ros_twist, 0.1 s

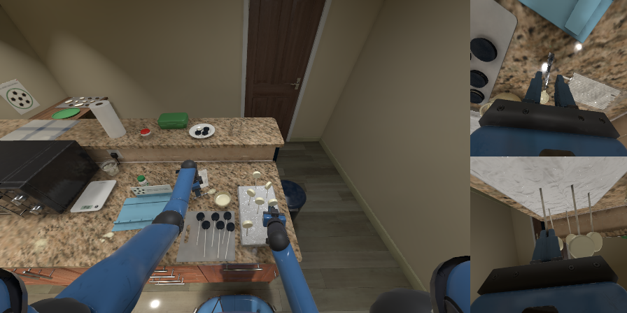R 503 -191 1040, 86 -11 -50, 12 99 0, 3. L 652 214 970, 1 -2 -100, 92 38 0, 27. Base. Camera 113 -2 1775, 72 -1 -69, -2 -100 0

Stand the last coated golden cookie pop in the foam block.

right_twist: {linear: {x: 0.001, y: 0.002, z: -0.012}, angular: {x: 0.00, y: 0.00, z: 0.00}}
right_gripper: {position: 0.006}
left_twist: {linear: {x: 0.000, y: 0.000, z: 0.000}, angular: {x: 0.00, y: 0.00, z: 0.00}}
left_gripper: {position: 0.027}
cmd_vel: {linear: {x: 0.000, y: 0.000}, angular: {z: 0.00}}
